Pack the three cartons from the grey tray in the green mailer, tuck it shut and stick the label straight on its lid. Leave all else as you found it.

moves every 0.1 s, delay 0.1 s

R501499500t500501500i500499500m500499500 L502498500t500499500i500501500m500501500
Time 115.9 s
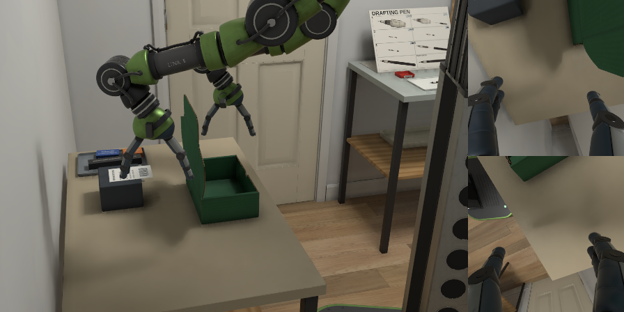C525 R493663645500600500400500509126t500425646i512574647m488574647e556576639 L454641530500600500600500491126t500575645i512426647m488426647e518553528

R499497507500507501500t500509500i500491500m500491500 L497498504501501506500t500491500i500509500m500509500
R496495519501518502500t500512500i500488500m500488500 L490496510504502514500t500488500i500512500m500512500
R494492531501528504500t500511499i500489499m500489499 L486493517506504522500t500489500i500511500m500511500
R493490539502534504500t500510499i500490499m500490499 L491484523508506527500t500489500i500511500m500511500
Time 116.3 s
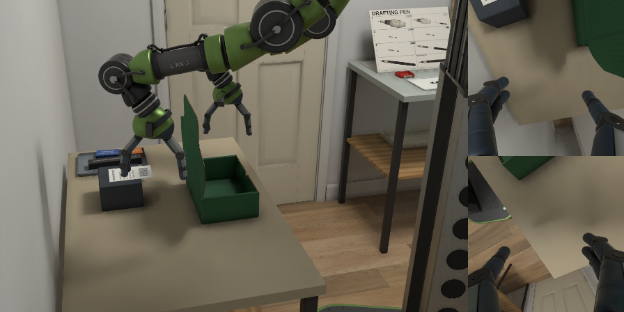C525 R492662648499600500402499519111t500435646i512563647m488563647e556576640 L452641532492600502599508490112t500565646i512436647m488436647e520556528

R492489543501537505500t500511500i500489500m500489500 L499475527509508529500t500489500i500511500m500511500
R491487546501538505500t500512500i500488500m500488500 L514465527509509529500t500489500i500511500m500511500
R491485548501539505500t500512500i500488500m500488500 L527459526508510529500t500489500i500511500m500511500
R491482552502541505500t500512500i500488500m500488500 L541457523506510528500t500489500i500511500m500511500
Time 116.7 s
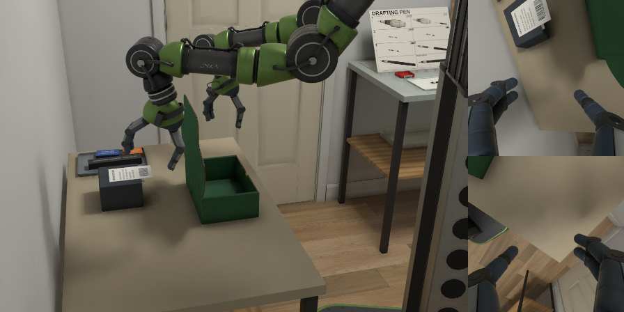C525 R488658664494600503420493560080t500451645i512548647m488548647e556575648 L452631541460591514589542483082t500550646i512451647m488451647e545575528

R491480556502542505500t500512500i500488500m500488500 L552458521504509527500t500489500i500511500m500511500
R490477560502543505500t500512500i500488500m500488500 L558462523503508525500t500489500i500512500m500512500
R490476562501543505500t500505500i500497500m500497500 L560466528502508523500t500489500i500512500m500512500
R489476561501544505500t500511498i500492499m500492499 L556471536503510520500t500488500i500512500m500512500
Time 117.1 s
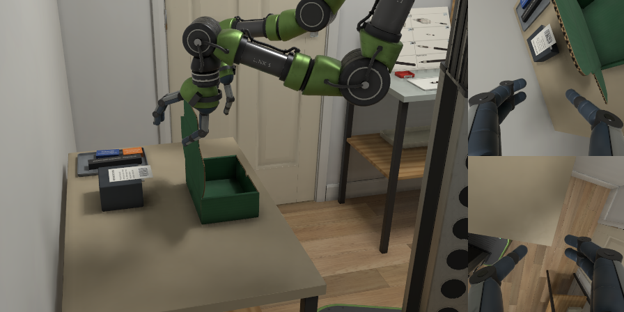C525 R485653679492599508451489586055t500463646i512536647m488536647e557574653 L465620548440578521574563478058t500538646i512463647m488463647e566584528

R490477560501544506500t500505500i500495500m500495500 L551475544505511518500t500488500i500512500m500512500
R489478559502544506500 L545478547506512515500t500493498i500506499m500506499
R490479557502544505500t500510498i500491499m500491499 L540480545507512512500t500482494i500514496m500514496
R490480553501542505500t500500501i500499500m500499500 L532483535506511509500t500473489i500521493m500521493
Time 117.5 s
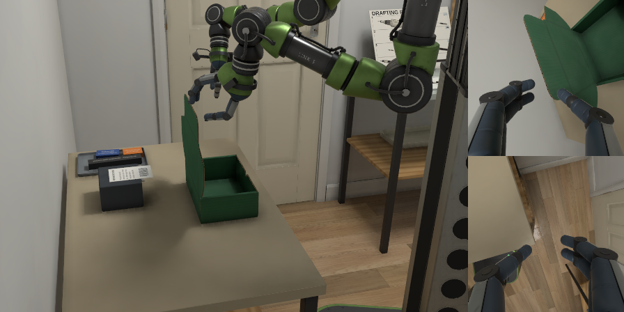C525 R481645701492599514503487599041t500471645i512529646m488529646e556571663 L482611564429563533556578473028t500522644i512477646m488477646e590587524

R491482549501539505500 L524487524504508506500t500501501i500501500m500501500
R493485540501532504500t500495501 L515492514502505504500t500512505i500492503m500492503
R494488530502525504500 L508496506501503502500
R497493518501516502500 L504498501
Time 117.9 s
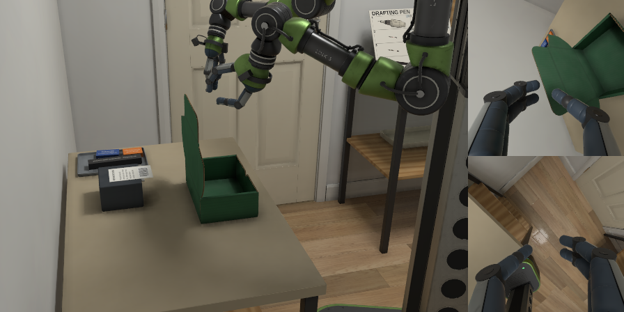C525 R478640715494598517540487590043t500469646i512529646m488529646e556568669 L488607571428558539550582471027t500522645i512479646m488479646e595587522

hold
R500497503
hold
hold
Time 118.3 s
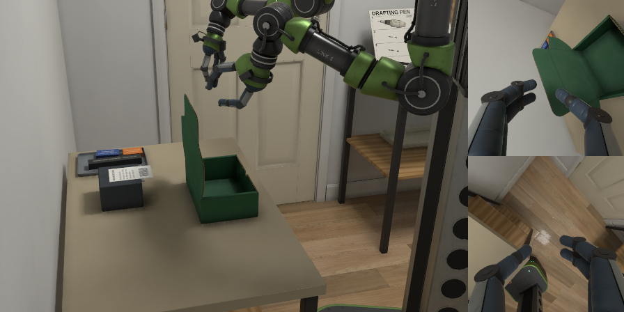C525 R477640718494598518547487587044t500469645i512530646m488530646e556568670 L488607571429557540550582471030t500524645i512477646m488477646e596587522

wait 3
R502498498
L502499498
hold
R501498498
hold
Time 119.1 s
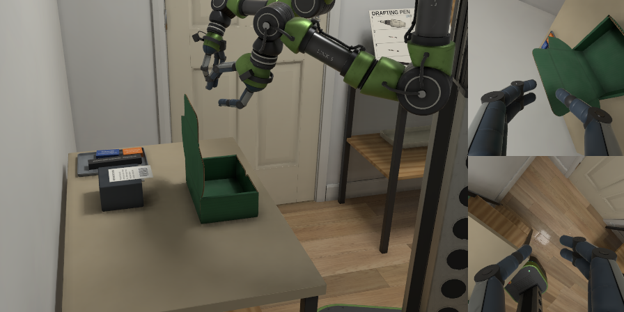C525 R477639718494598518547487587044t500469645i512530646m488530646e556568669 L488607571429557540550582471030t500524645i512477646m488477646e596587522

hold
B500499502
B500496509
B500491520
B500484532
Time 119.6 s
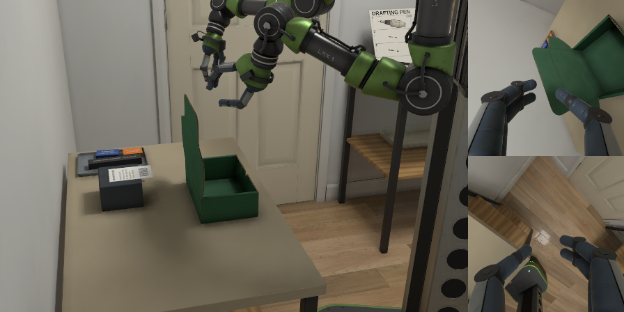C525 R476639716494598518546487588044t500469645i512530646m488530646e555568669 L489607570428557540550582472030t500524645i512477646m488477646e596587522

B499479543
B500474554
L501499502 B500470563
B501465571
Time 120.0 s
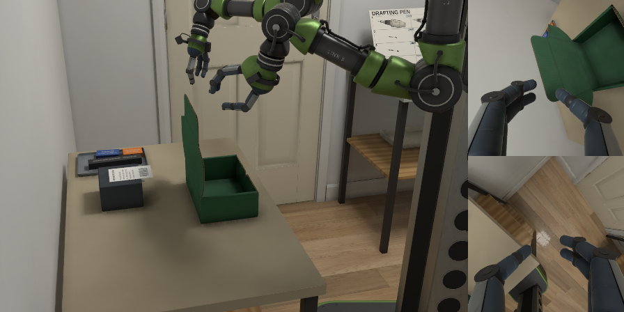C525 R459639705491598517534487593044t500469645i512530646m488530646e541568670 L492607562423557529553582479030t500524645i512477646m488477646e606587531

B500463576
B501461580
B501461582
B501461583
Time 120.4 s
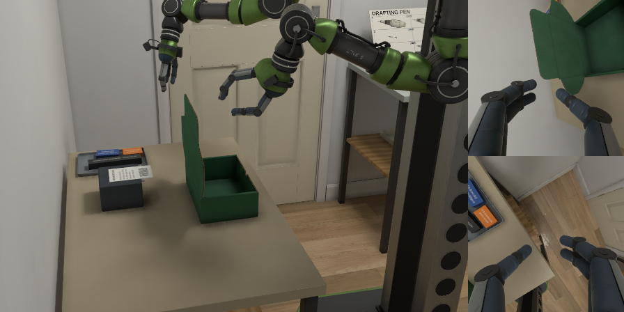C525 R435639684488598515512487598044t500469645i512530646m488530646e523568667 L498607551419557512557582491030t500524645i512477646m488477646e617587546

B501462581
B501463577
B501466571
B500469563
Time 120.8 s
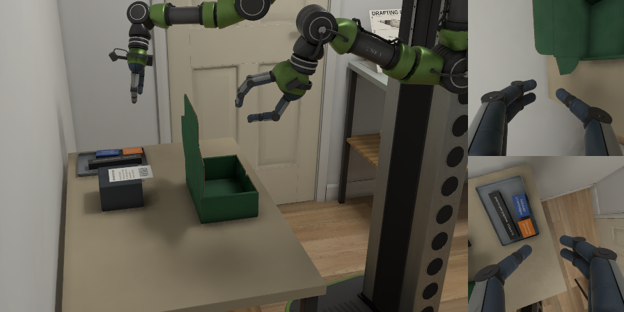C525 R418639659485598512492487599044t500469645i512530646m488530646e510568661 L507607542418557495557582503030t500524645i512477646m488477646e623587558

B500474554
B500479545
B500484534
B499490521
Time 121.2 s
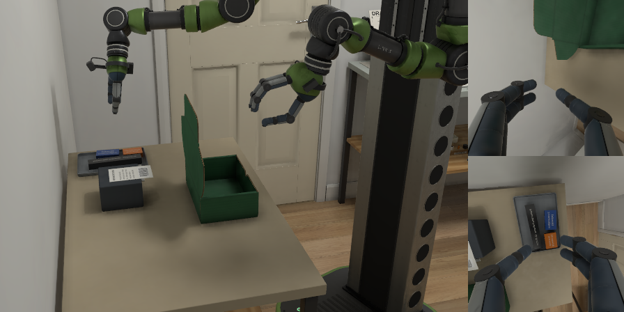C525 R408639638484598509477487596044t500469645i512530646m488530646e498568654 L514607536420557482556582512030t500524645i512477646m488477646e627587571

B500496509
hold
hold
hold
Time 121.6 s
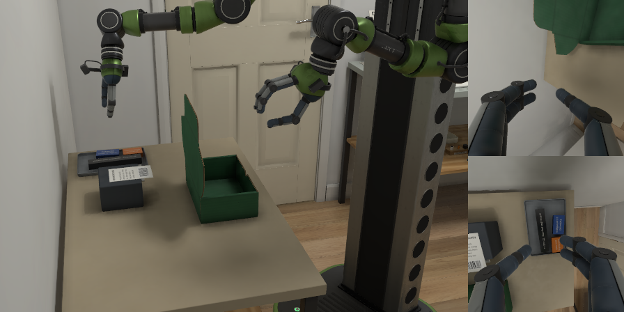C525 R406639632483598509473487595044t500469645i512530646m488530646e496568652 L516607534421557479556582514030t500524645i512477646m488477646e628587574

hold
hold
R501501500 L501501501
R502506500e499506499 L502506500e499507500
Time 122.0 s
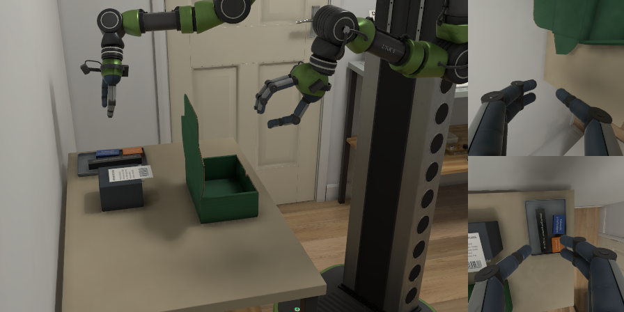C525 R406639632483598509473487595044t500469645i512530646m488530646e496568652 L516607534421557479556582514030t500524645i512477646m488477646e628587574

R502513499e499514499 L502514499e499515500
R502522499e499522500 L502524499e499523500
R501530500e498525500 L502531499e500527500
R501532500e498527500 L501533500e500528500
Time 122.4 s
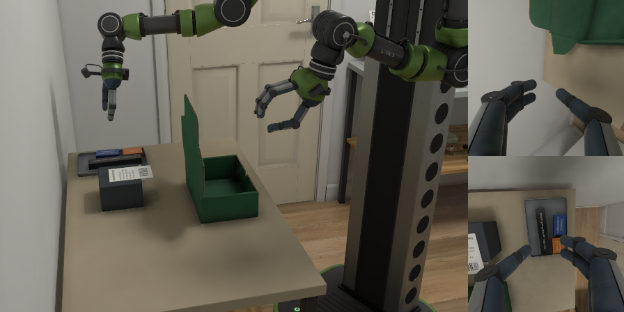C525 R406643632483598509473487595044t500469645i512530646m488530646e496571652 L516611534421557479556582514030t500524645i512477646m488477646e628590574

R501531500e498527500 L501531500e500529500
R501528500e499528500 L501528501e499529500
R502528500e499528500 L502528500e499529500
R502527500e499528500 L502527500e499529500
